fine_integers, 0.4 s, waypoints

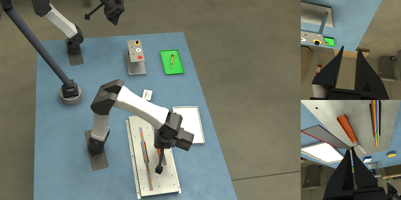R 311 -411 97, 12 48 -87, -96 27 1, 5. L 279 304 160, 54 -8 -84, 14 99 0, 28. Camera -22 -1095 1384, 22 57 -79, 96 -28 7
31090,-41096,9694,-16264,21599,4430,517,27854,30411,16003,1856,25592,-556,2833

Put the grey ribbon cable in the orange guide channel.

31361,-41216,9357,-15973,21533,4418,508,27852,30406,15996,1861,25599,-557,2833
